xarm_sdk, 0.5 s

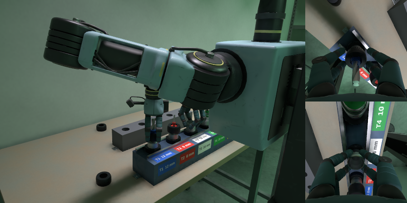R 332 -89 121, 0 0 -100, -100 1 0, 12, tips 19 -14 129, 19 14 129, -19 14 129, -19 -14 129. L 332 121 143, 0 0 -100, 75 -66 0, 49, tips 19 32 131, 19 -32 131, -19 -32 131, -19 32 131. Base. Camera -195 601 490, 71 -64 -31, -66 -75 2
right.set_servo_cartesian([332.0, -89.3, 121.0, 179.8, 0.1, -90.3])
right.set_gripper_position(90)
right.move_thumb(19.0, -14.2, 129.0)
right.move_index(18.6, 13.8, 129.3)
right.move_middle(-18.6, 13.8, 129.3)
right.move_ring(-18.6, -14.5, 129.5)
left.set_servo_cartesian([332.2, 121.3, 142.7, -180.0, -0.1, 48.4])
left.set_gripper_position(371)
left.move_thumb(18.6, 32.4, 131.3)
left.move_index(18.6, -32.5, 130.7)
left.move_middle(-18.6, -32.3, 130.7)
left.move_ring(-18.6, 32.5, 130.6)
base.move(0.0, 0.0, 0.0)

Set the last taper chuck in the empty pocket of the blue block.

right.set_servo_cartesian([332.1, -89.1, 121.7, 179.8, 0.1, -90.3])
right.set_gripper_position(0)
right.move_thumb(16.9, 9.8, 116.9)
right.move_index(22.6, -25.2, 99.3)
right.move_middle(-14.6, -25.2, 99.3)
right.move_ring(-15.6, 26.5, 96.5)
left.set_servo_cartesian([332.2, 121.5, 142.8, -179.9, -0.1, 120.6])
left.set_gripper_position(372)
left.move_index(18.6, -32.2, 130.7)
left.move_middle(-18.6, -32.1, 130.7)
base.move(0.0, -0.1, 0.0)
